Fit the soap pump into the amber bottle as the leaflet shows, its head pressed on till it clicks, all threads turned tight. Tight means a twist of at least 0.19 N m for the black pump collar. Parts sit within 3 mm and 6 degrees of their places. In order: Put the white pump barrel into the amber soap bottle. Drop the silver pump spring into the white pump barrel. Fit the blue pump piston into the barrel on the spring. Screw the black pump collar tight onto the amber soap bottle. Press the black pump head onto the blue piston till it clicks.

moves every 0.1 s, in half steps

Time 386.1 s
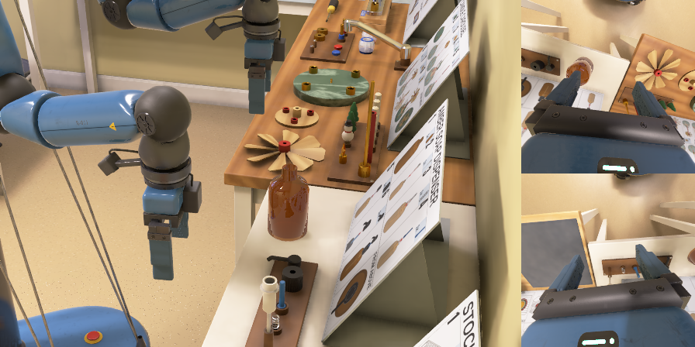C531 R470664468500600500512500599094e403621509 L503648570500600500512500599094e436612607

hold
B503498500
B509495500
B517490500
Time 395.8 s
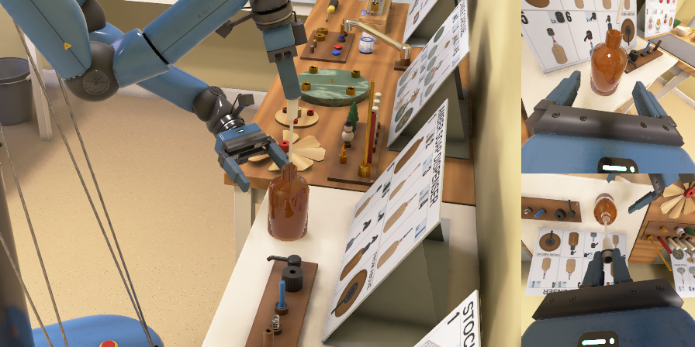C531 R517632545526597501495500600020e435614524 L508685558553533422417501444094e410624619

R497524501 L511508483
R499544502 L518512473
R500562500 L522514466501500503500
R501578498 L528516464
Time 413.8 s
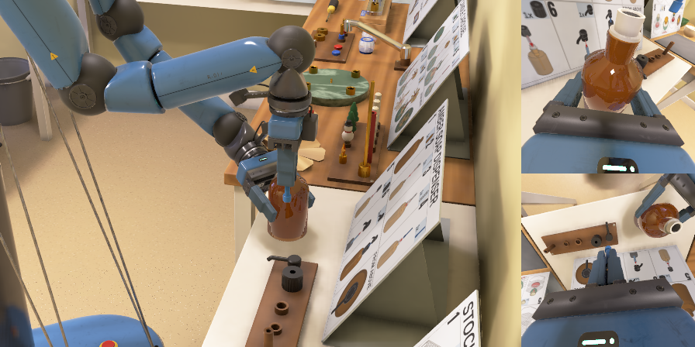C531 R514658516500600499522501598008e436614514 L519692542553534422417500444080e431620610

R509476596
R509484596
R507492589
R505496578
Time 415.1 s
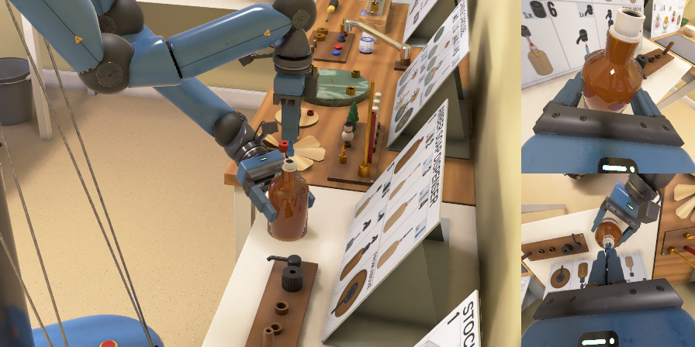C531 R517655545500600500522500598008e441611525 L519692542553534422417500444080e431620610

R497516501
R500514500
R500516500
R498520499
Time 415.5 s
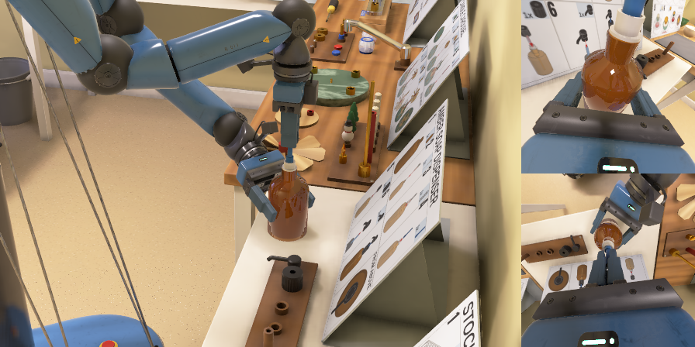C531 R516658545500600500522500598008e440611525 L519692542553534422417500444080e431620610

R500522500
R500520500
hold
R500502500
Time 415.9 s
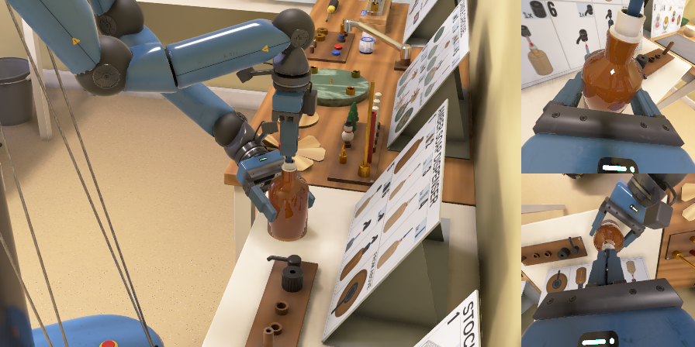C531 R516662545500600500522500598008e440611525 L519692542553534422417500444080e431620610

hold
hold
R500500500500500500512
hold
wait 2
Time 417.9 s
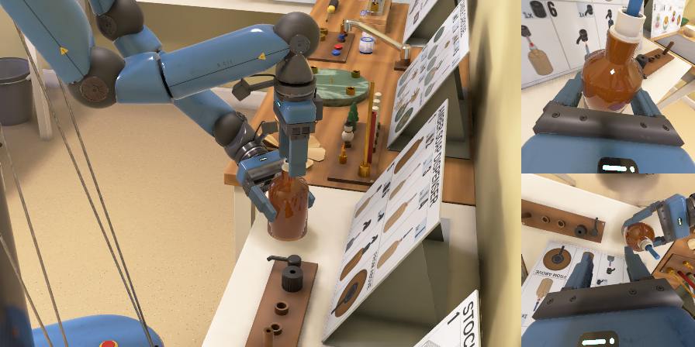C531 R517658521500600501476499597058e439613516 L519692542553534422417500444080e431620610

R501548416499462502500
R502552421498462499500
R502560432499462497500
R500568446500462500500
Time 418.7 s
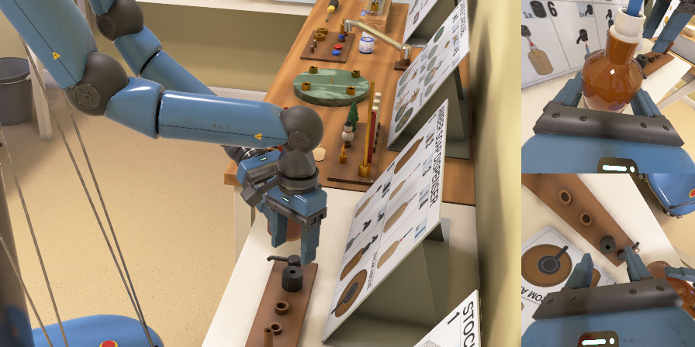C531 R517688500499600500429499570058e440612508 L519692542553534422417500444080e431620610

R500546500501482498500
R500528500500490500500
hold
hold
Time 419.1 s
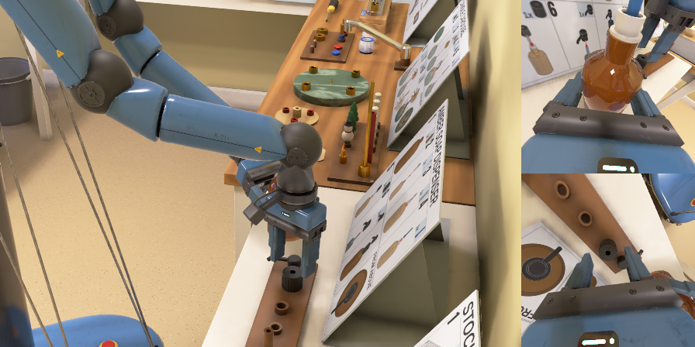C531 R517693500500600500424500565058e442611508 L519692542553534422417500444080e431620610

hold
hold
hold
R500508500
R500518500
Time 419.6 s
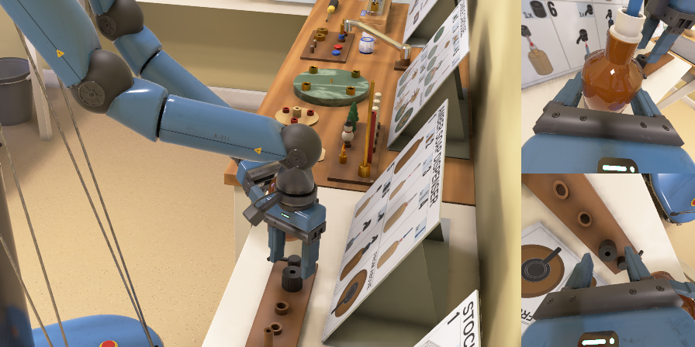C531 R517694500499600500424499565058e442611508 L519692542553534422417500444080e431620610

R500530500
R500538500
R502532501
R500520500
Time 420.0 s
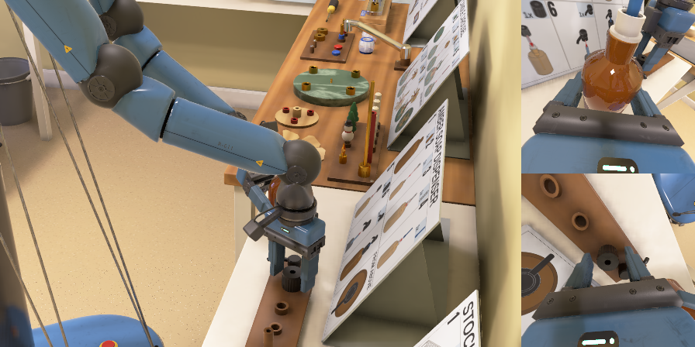C531 R517701500499600500424499565058e445609507 L519692542553534422417500444080e431620610

R500510500
hold
hold
R500498500501498498473
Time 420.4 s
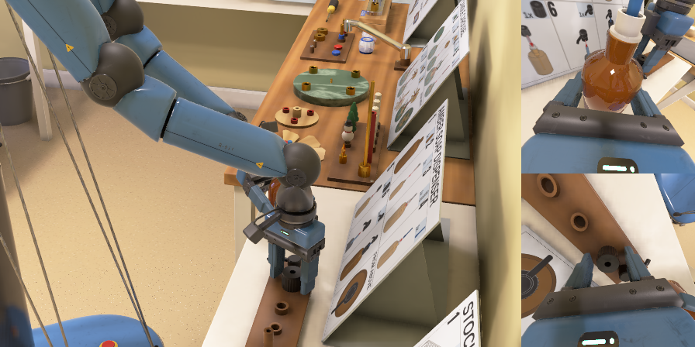C531 R517702500500600500424500565058e446608507 L519692542553534422417500444080e431620610

hold
R500500500500500500500
hold
hold
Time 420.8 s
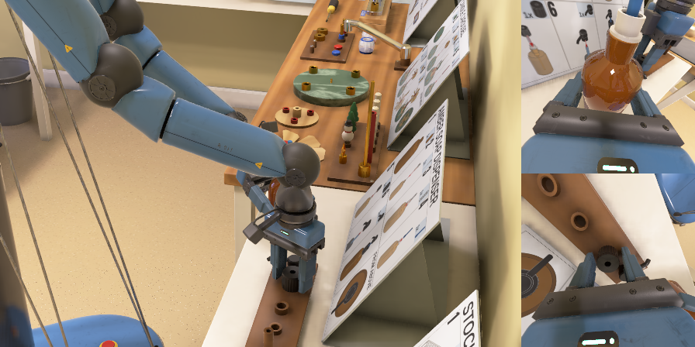C531 R517702500500600500424500565041e446608507 L519692542553534422417500444080e431620610

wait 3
R500500500500500500494
hold
hold
R500488500
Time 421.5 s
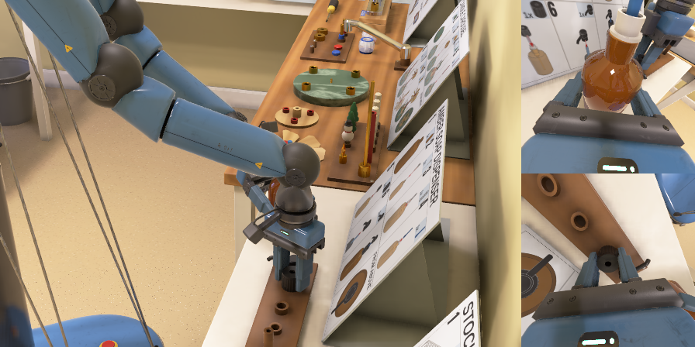C531 R517702500500600500424500565036e446608507 L519692542553534422417500444080e431620610

R500474500
R500462500
R498454499
R498454499500494500500
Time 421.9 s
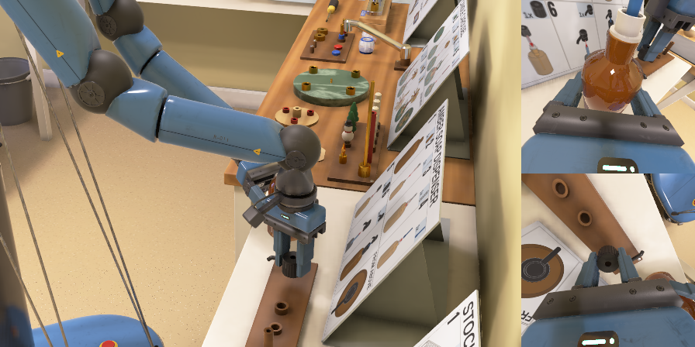C531 R517693500500600500423500564036e442611508 L519692542553534422417500444080e431620610

R500458500500488500500
R500444500499480502500
R500428500499472502500
R500418506500468500500
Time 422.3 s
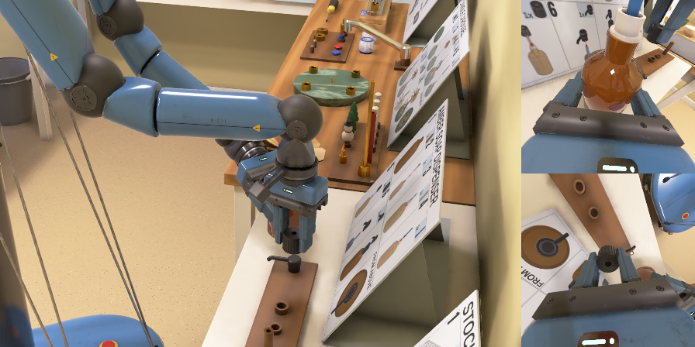C531 R517682500500600500415500553036e438613508 L519692542553534422417500444080e431620610

R500414515500466500500
R501420530500464500500
R500430548499462502500
R500440565499464502500
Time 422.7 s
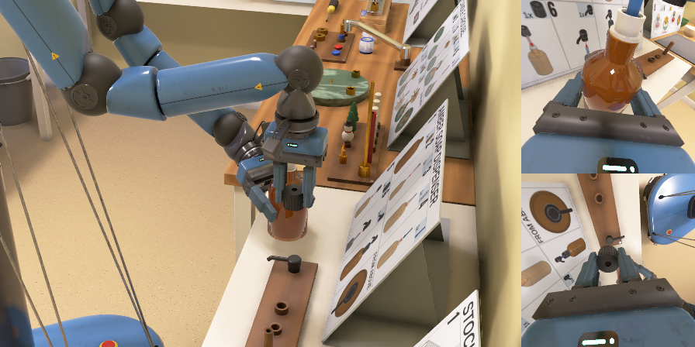C531 R517664507500600500404500528036e438613511 L519692542553534422417500444080e431620610

R499448577500464500500
R499454584502464501500
R499458588502464501500
R501468589500464500500
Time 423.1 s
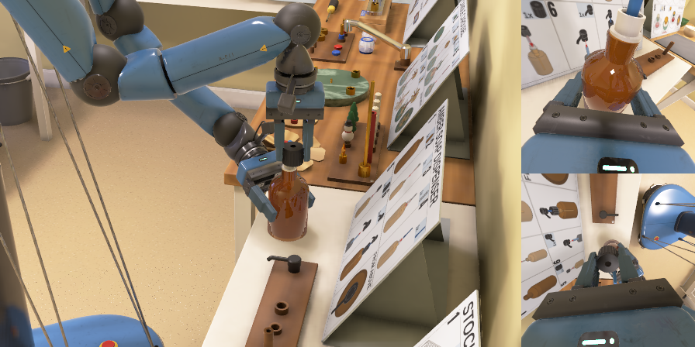C531 R517653527500600500400500497036e439612517 L519692542553534422417500444080e431620610

R499480588500466500500
R499490577500472500500
R498496564500476500500
R499500545502484501500
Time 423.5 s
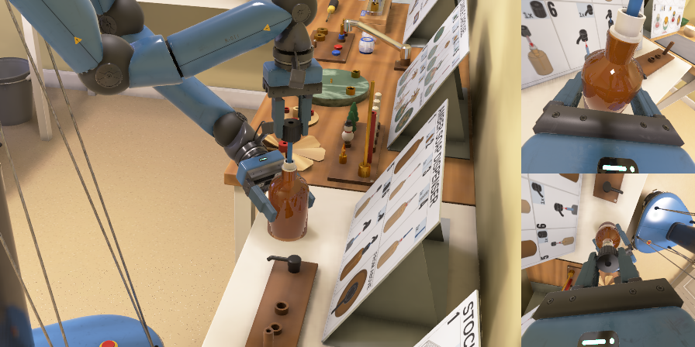C531 R517651543500600499403500476036e441611524 L519692542553534422417500444080e431620610

R500502526502490501500
R500500511
hold
hold
hold
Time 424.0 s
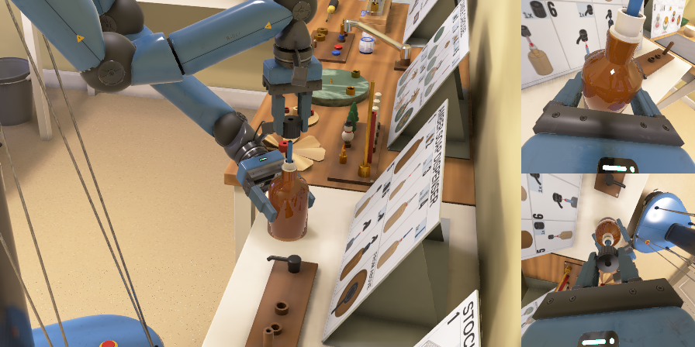C531 R517651546500600500404500473036e442610525 L519692542553534422417500444080e431620610

hold
R500512500
R501526498
R501538498
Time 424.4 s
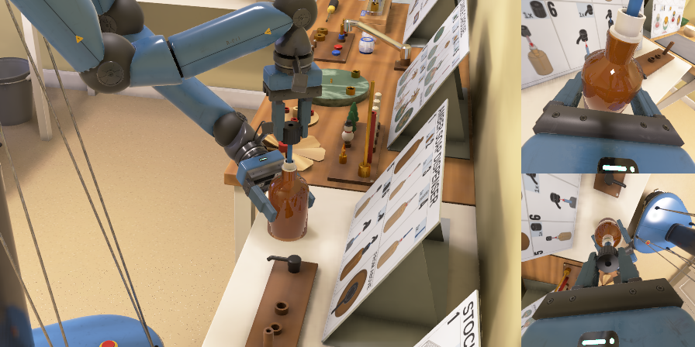C531 R517655545500600500404500473036e441610525 L519692542553534422417500444080e431620610

R500544500
R498538499
R498530499
R500530500
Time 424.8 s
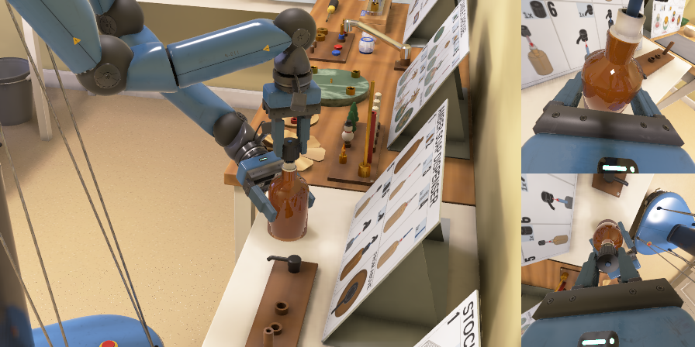C531 R517663545500600500404500473036e440611525 L519692542553534422417500444080e431620610

R501534503
R499528502
R500520500
R500516500
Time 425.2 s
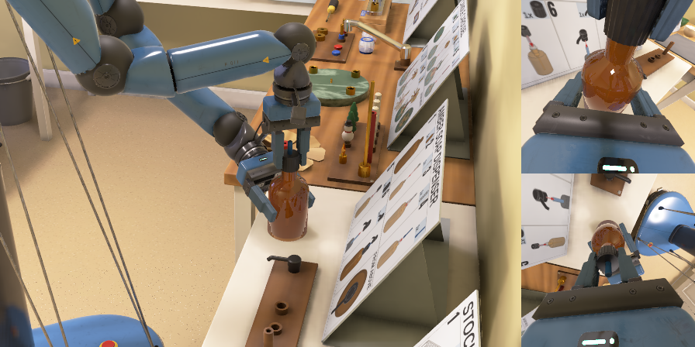C531 R517668546500600500404500473036e440611525 L519692542553534422417500444080e431620610

R500514500
hold
hold
R500502500500544500500
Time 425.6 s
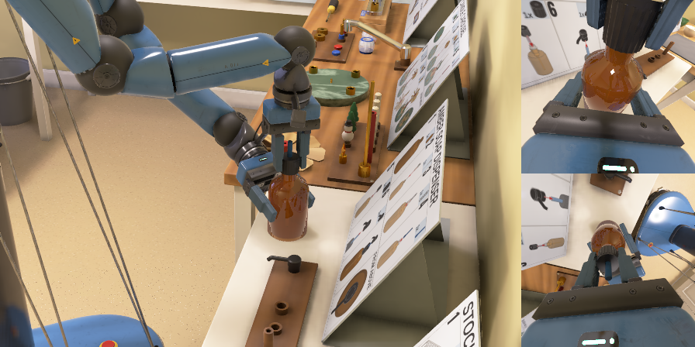C531 R517670546500600500403500478036e440611525 L519692542553534422417500444080e431620610

R500502500500590500500
R500502500500606500500
R500502500500608500500
R500502500500608500500
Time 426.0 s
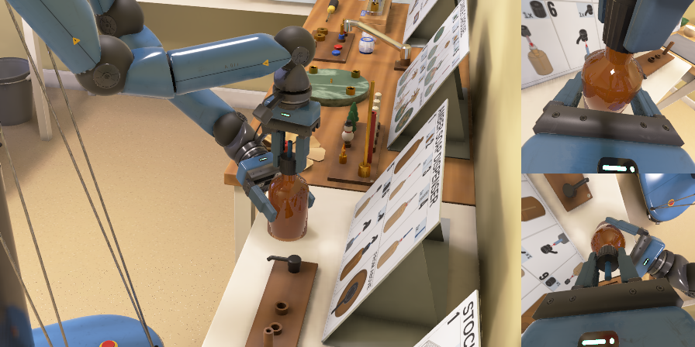C531 R517670546500600500416500554036e440611525 L519692542553534422417500444080e431620610

R500502500500606500500
R500502500500606500500
R500502500500608500500
R500502500500608500500
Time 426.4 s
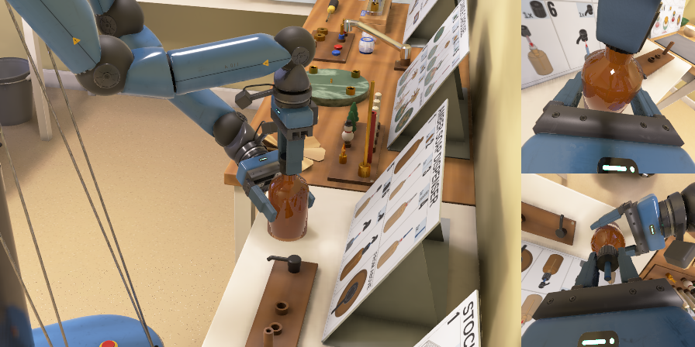C531 R517670546500600500480500598036e440611525 L519692542553534422417500444080e431620610

R500502500500608500500
R500502500500608500500
R500502500500602500500
R500502500500576500500
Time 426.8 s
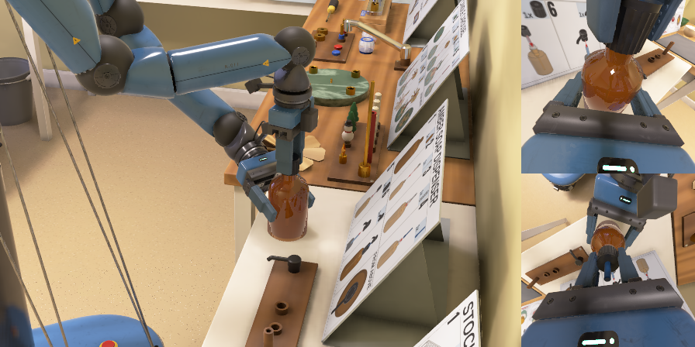C531 R517670546500600500553500585036e440611525 L519692542553534422417500444080e431620610

R500502500500552500500
R500502500500540500500
R500502500500536500500
R500502500500536500500
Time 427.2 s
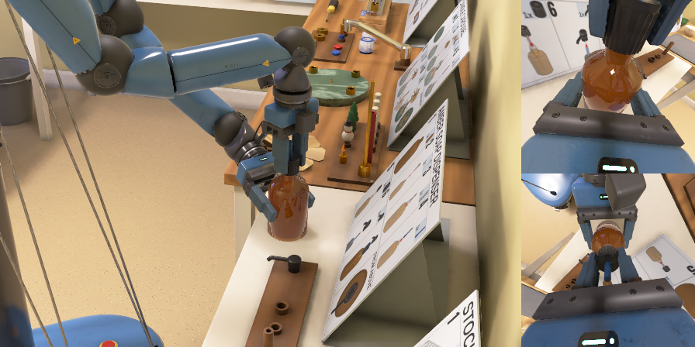C531 R517670546500600500576500565036e440611525 L519692542553534422417500444080e431620610

R500502500500540500500
R500502500500566500500
R500502500500592500500
R500502500500604500500
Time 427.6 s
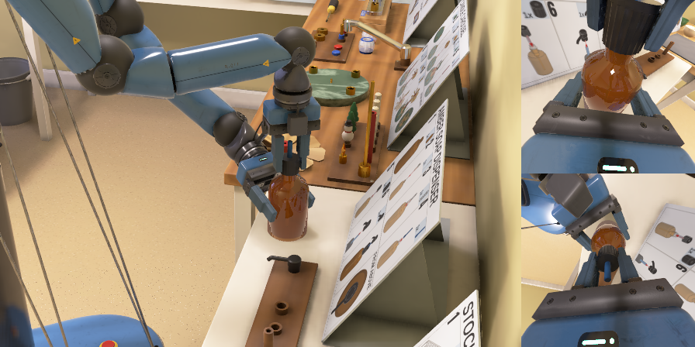C531 R517670546500600500597500526036e440611525 L519692542553534422417500444080e431620610

R500502500500608500500
R500504500500608500500
R500504500500608500500
R500504500501608498500
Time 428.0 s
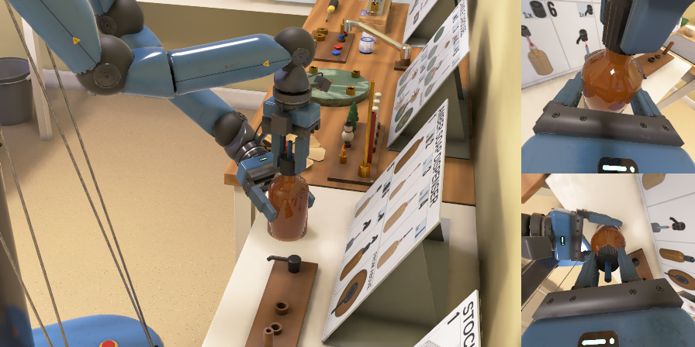C531 R517670546500600500580500439036e440611525 L519692542553534422417500444080e432620610

R500504500500600500511
R500504500500562500500
R500502500501522498500
hold
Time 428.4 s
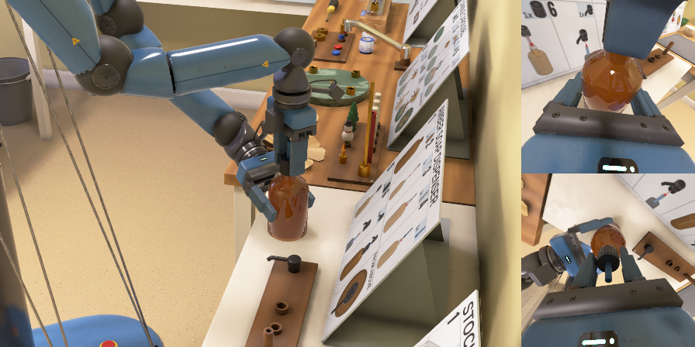C531 R517671546500600500552500414047e440611525 L519692542553534422417500444080e431620610

R500502500
hold
R500500500500494500500
R500498500500456500500
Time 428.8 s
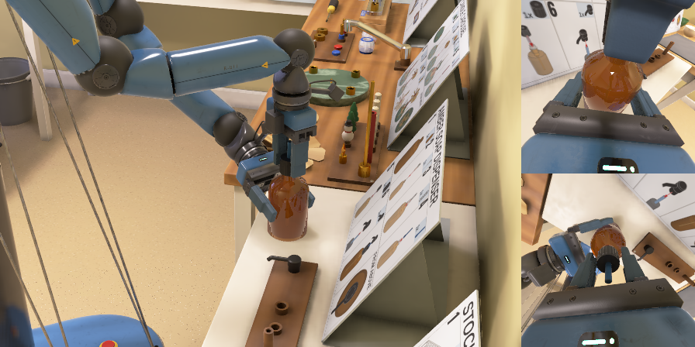C531 R517671546500600500557500418047e440612524 L519692542553534422417500444080e431620610

R500498500500414500500
R500500500500396500500
R500500500500394500500
R500498500500392500500
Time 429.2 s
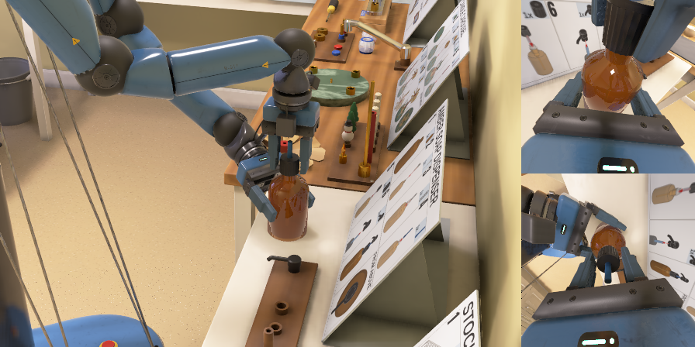C531 R517671546500600500596500472047e440611524 L519692542553534422417500444080e431620610

R500498500500392500500
R500500500500392500500
R500500500500392500500
R500500500500394500500
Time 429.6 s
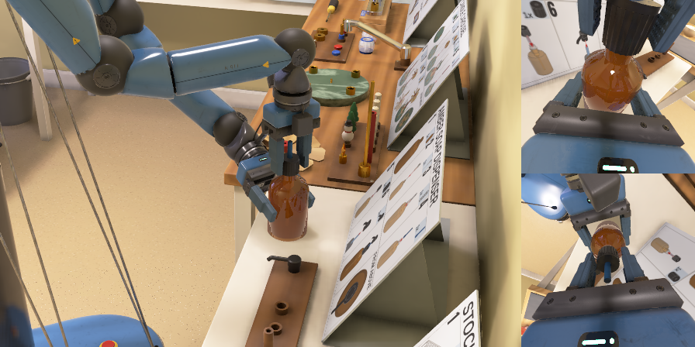C531 R517671546500600500586500551047e440611524 L519692542553534422417500444080e431620610

R500500500500394500500
R500500500498392499500
R500500500498392499500
R498500499500394500500
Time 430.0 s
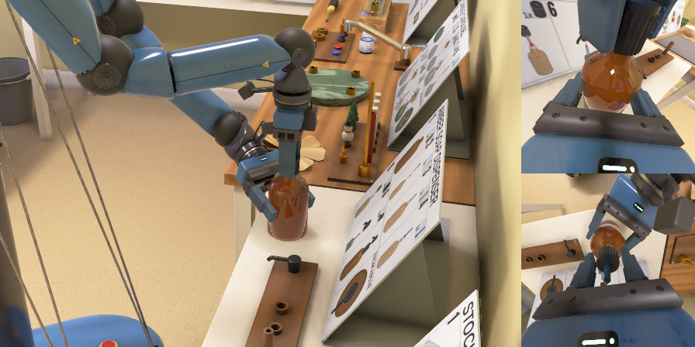C531 R517671546500600500512500599047e440611525 L519692542553534422417500444080e431620610

R498500499500392500500
R500500500500392500500
R500500500500394500500
R500498500500394500500
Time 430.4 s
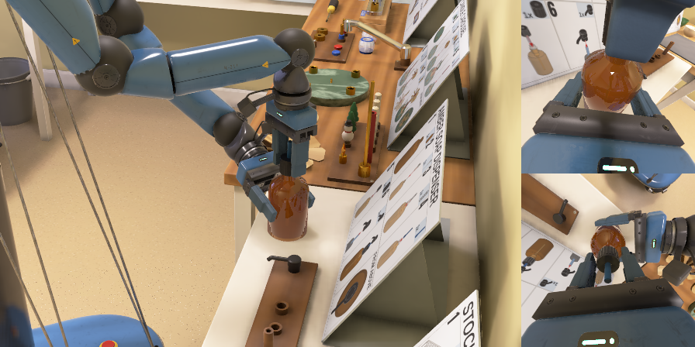C531 R517671545500600500436500577047e440611525 L519692542553534422417500444080e431620610

R500500500500392500500
R500500500500392500500
R500500500498392499500
R500498500498392499500
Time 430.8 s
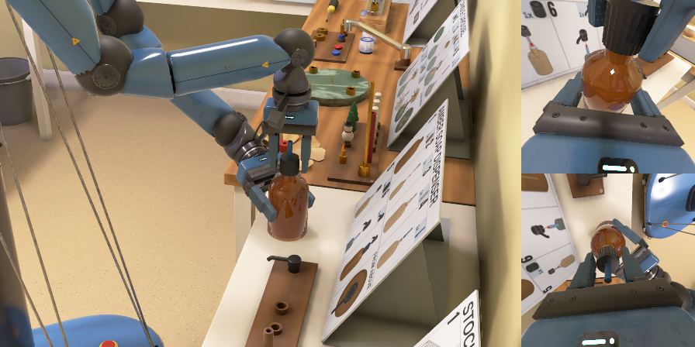C531 R517671546500600500400500505047e440611525 L519692542553534422417500444080e431620610

R500500500500394500500
R500500500500394500500
R500500500500392500500
R500500500500392500500
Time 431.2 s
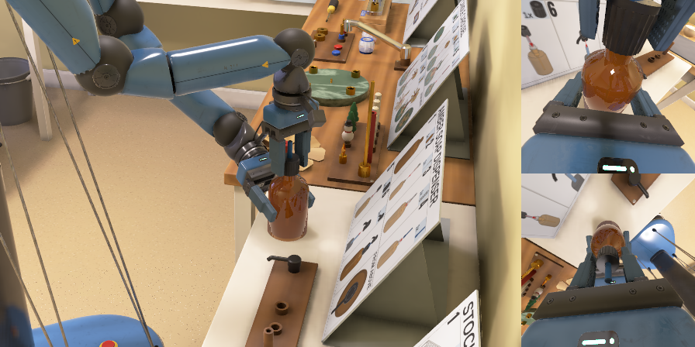C531 R517671546500600500428500431047e440611525 L519692542553534422417500444080e431620610

R500498500500394500500
R500498500500392500500
R500500500500400500500
R500500500500438500500
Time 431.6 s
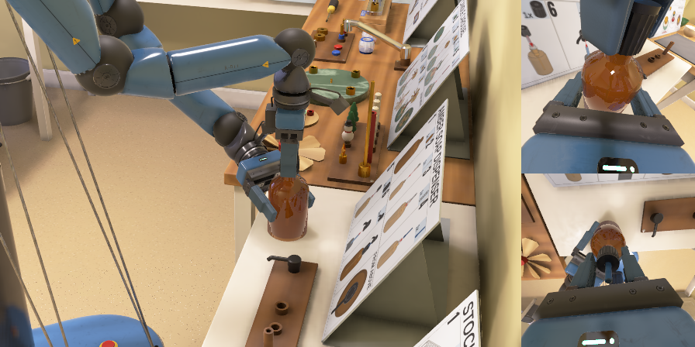C531 R517671546500600500494500400047e440611525 L519692542553534422417500444080e431620610

hold
hold
R500500500500500500484
hold
hold
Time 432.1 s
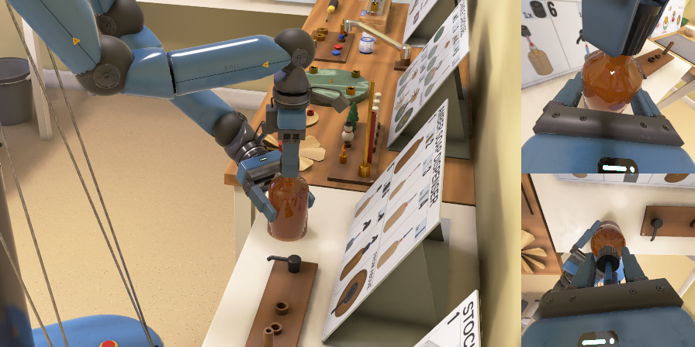C531 R517671546500600500498500400047e440611525 L519692542553534422417500444080e431620610

hold
hold
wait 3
R500500500500546500500
R500500500500590500500
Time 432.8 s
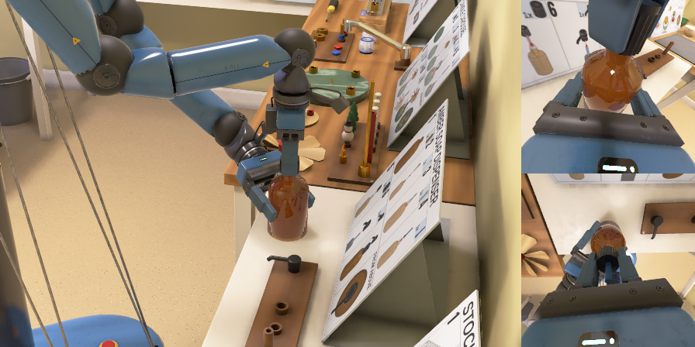C531 R517671546500600500494500400036e440611525 L519692542553534422417500444080e431620610

R500500500500606500500
R500500500500608500500
R500500500500608500500
R500500500500606500500
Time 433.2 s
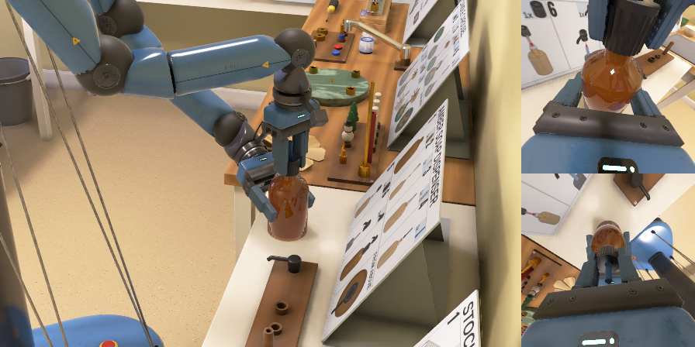C531 R517671546500600500424500435036e440611525 L519692542553534422417500444080e431620610

R500500500500606500500
R500500500500608500500
R500500500500608500500
R500500500500608500500
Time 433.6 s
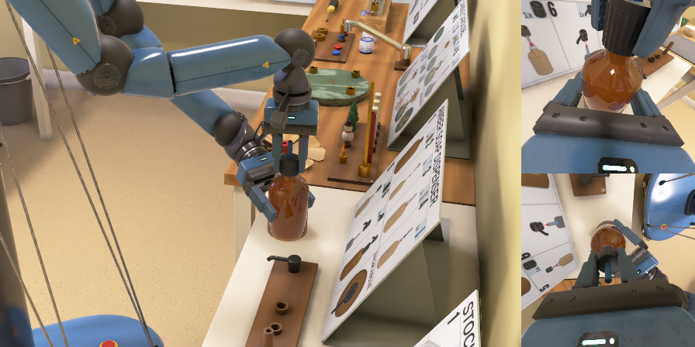C531 R517671546500600500402500521036e440611525 L519692542553534422417500444080e431620610

R500500500500608500500
R500500500500608500500
R500500500500606500500
R500500500500606500500
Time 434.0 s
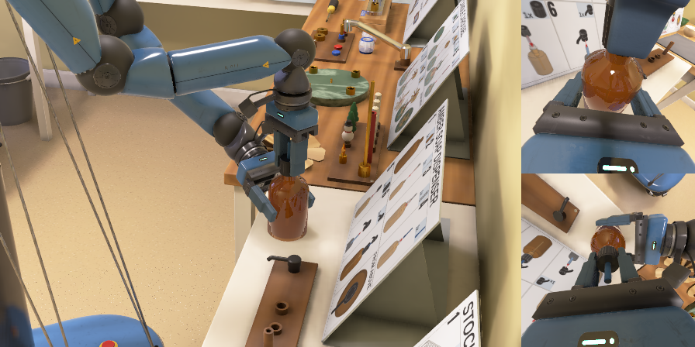C531 R517671546500600500440500580036e440611525 L519692542553534422417500444080e431620610

R500500500500608500500
R500500500500608500500
R500500500500608500500
R500500500500608500500
